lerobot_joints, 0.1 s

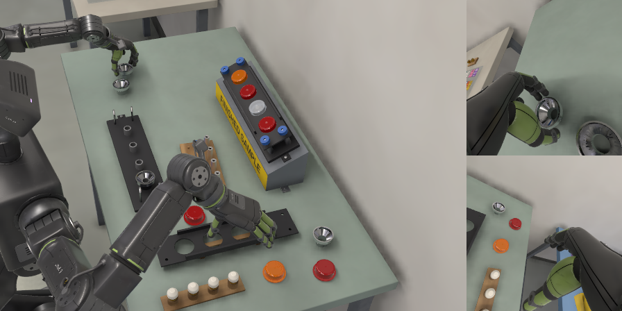R joints 14 114 20 104 -84 90 -133, 371 -454 253, 0 0 -100, 87 -50 0, 96, tips 15 -12 123, 21 106 124, 4 106 125, -13 107 122, -28 104 102. L joints 113 79 -107 100 69 -69 48, 499 470 38, 0 0 -100, -92 -39 0, 59, tips 15 -10 124, 24 -83 125, 6 -83 125, -10 -41 66, -22 -39 59. Torso joints 301. Base. Camera -95 -1113 1261, 40 60 -70, 86 -51 5
{"right_j1.pos": 13.5, "right_j2.pos": 114.3, "right_j3.pos": 20.4, "right_j4.pos": 104.3, "right_j5.pos": -84.2, "right_j6.pos": 90.2, "right_j7.pos": -133.2, "right_grip.pos": 100, "right_thumb_x.pos": 15.0, "right_thumb_y.pos": -12.0, "right_thumb_z.pos": 123.1, "right_index_x.pos": 21.1, "right_index_y.pos": 105.6, "right_index_z.pos": 124.2, "right_middle_x.pos": 4.0, "right_middle_y.pos": 106.3, "right_middle_z.pos": 125.3, "right_ring_x.pos": -12.5, "right_ring_y.pos": 106.7, "right_ring_z.pos": 121.6, "right_little_x.pos": -28.1, "right_little_y.pos": 104.4, "right_little_z.pos": 102.2, "left_j1.pos": 113.2, "left_j2.pos": 78.7, "left_j3.pos": -107.0, "left_j4.pos": 99.7, "left_j5.pos": 68.8, "left_j6.pos": -68.5, "left_j7.pos": 47.6, "left_grip.pos": 61, "left_thumb_x.pos": 14.9, "left_thumb_y.pos": -9.9, "left_thumb_z.pos": 124.5, "left_index_x.pos": 24.1, "left_index_y.pos": -83.4, "left_index_z.pos": 125.4, "left_middle_x.pos": 6.5, "left_middle_y.pos": -83.4, "left_middle_z.pos": 125.2, "left_ring_x.pos": -9.9, "left_ring_y.pos": -40.7, "left_ring_z.pos": 65.8, "left_little_x.pos": -21.7, "left_little_y.pos": -38.6, "left_little_z.pos": 59.5, "t1.pos": 300.9, "forward.pos": 0.0, "left.pos": 0.0, "turn_left.pos": 0.0}

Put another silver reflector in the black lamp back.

{"right_j1.pos": 13.5, "right_j2.pos": 114.3, "right_j3.pos": 20.4, "right_j4.pos": 104.3, "right_j5.pos": -84.2, "right_j6.pos": 90.2, "right_j7.pos": -133.2, "right_grip.pos": 100, "right_thumb_x.pos": 14.9, "right_thumb_y.pos": -12.0, "right_thumb_z.pos": 123.1, "right_index_x.pos": 21.1, "right_index_y.pos": 105.6, "right_index_z.pos": 124.3, "right_middle_x.pos": 3.9, "right_middle_y.pos": 106.3, "right_middle_z.pos": 125.3, "right_ring_x.pos": -12.6, "right_ring_y.pos": 106.7, "right_ring_z.pos": 121.6, "right_little_x.pos": -28.2, "right_little_y.pos": 104.3, "right_little_z.pos": 102.2, "left_j1.pos": 113.0, "left_j2.pos": 78.8, "left_j3.pos": -107.0, "left_j4.pos": 99.8, "left_j5.pos": 68.6, "left_j6.pos": -68.2, "left_j7.pos": 47.7, "left_grip.pos": 34, "left_thumb_x.pos": 14.9, "left_thumb_y.pos": -20.9, "left_thumb_z.pos": 124.5, "left_index_x.pos": 24.1, "left_index_y.pos": -72.4, "left_index_z.pos": 125.4, "left_middle_x.pos": 6.5, "left_middle_y.pos": -72.4, "left_middle_z.pos": 125.2, "left_ring_x.pos": -9.9, "left_ring_y.pos": -40.7, "left_ring_z.pos": 66.0, "left_little_x.pos": -21.4, "left_little_y.pos": -38.6, "left_little_z.pos": 59.5, "t1.pos": 300.9, "forward.pos": 0.0, "left.pos": 0.1, "turn_left.pos": 0.0}
